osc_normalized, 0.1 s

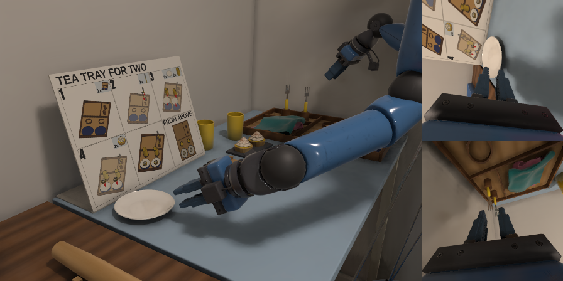R 467 -243 202, 64 -4 -77, 7 100 0, 26. L 395 558 60, 86 21 -47, -46 -11 -88, 18. Base. Camera -87 1016 411, 63 -70 -33, -74 -67 0

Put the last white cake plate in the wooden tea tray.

[0.000, 0.000, 0.000, 0.000, 0.000, 0.000, 0.44, 0.063, 0.020, -0.078, 0.000, 0.000, 0.000, 0.62, 0.000, 0.000, 0.000]
